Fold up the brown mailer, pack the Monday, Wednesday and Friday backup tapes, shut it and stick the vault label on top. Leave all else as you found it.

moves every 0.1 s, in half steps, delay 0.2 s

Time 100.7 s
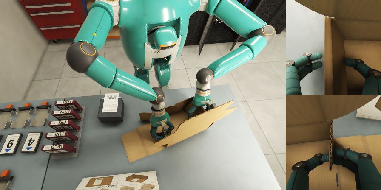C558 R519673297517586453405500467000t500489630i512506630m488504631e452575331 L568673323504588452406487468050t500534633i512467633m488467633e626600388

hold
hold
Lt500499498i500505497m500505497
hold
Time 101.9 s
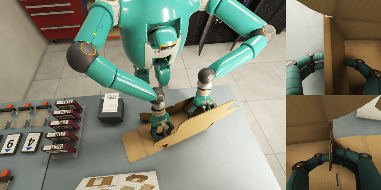C558 R519673297516586453405500467000t500489630i512506630m488504631e452575331 L567673323501587451406484469045t500535632i512473631m488474631e627600389

Lt500486494
Lt500490496i500515494m500515495
Lt500493498i500514495
Lt500492498i500515495m500514495
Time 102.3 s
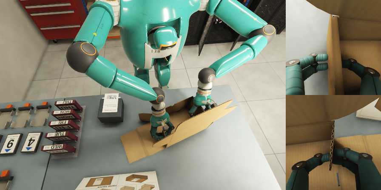C558 R519673297516586452405500468000t500489630i512506630m488504631e452575331 L568673323502587451406485469020t500518625i512481628m488482627e628600389

Lt500491497i500516494m500516494
Lt500490496i500517492m500517493
L491500495t500489496i500517492m500517492
L489498495501500498500t500489496i500517492m500517492
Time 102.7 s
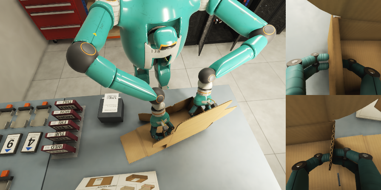C558 R519673297516586452405500468000t500489630i512507630m488503631e452575331 L568673323502587451406485469016t500517626i512484630m488484629e628600389

L490498497503500497500t500489496i500517491
Rt500508496i500488493m500493495 L494496498501500496500t500491497
L498496499502498494500t500491498i500516491m500516491
L500498500502498492500i500516491e489490487
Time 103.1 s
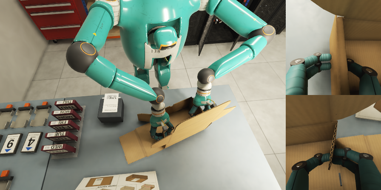C558 R519673297516586452405500468000t500489630i512508630m488503631e452575331 L568673323504588453406487467006t500512626i512489629m488489629e627600388

L502498501502496492500t500490497i500516491m500516491
L504498501502496494500t500489496i500517490m500516490
L504498501504496493500t500488495
L504498499504496493500
